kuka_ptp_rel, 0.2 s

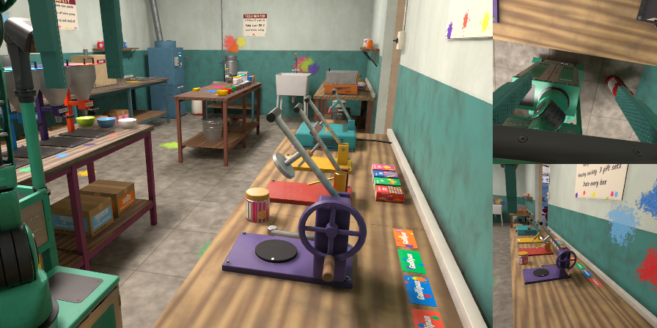R joints 40 -12 21 77 12 113 -32, 567 -135 544, 1 1 -100, 2 -100 -1, 128. Camera 921 -630 587, -23 93 -29, 97 24 0

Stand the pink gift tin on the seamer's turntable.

PTP_REL {A1 -5.71, A2 -1.97, A3 0.67, A4 4.09, A5 6.12, A6 -2.98, A7 -1.98}
